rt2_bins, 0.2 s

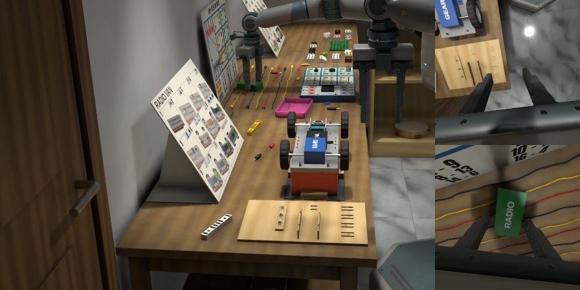R 517 -789 24, 1 0 -100, -71 -70 0, 75. L 489 420 267, 0 0 -100, -94 35 0, 65. Base. Camera 1076 1739 760, -14 -92 -36, -98 18 -6

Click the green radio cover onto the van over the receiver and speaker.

0 128 128 128 128 128 128 169 128 128 128 128 128 128 126 128 128 128
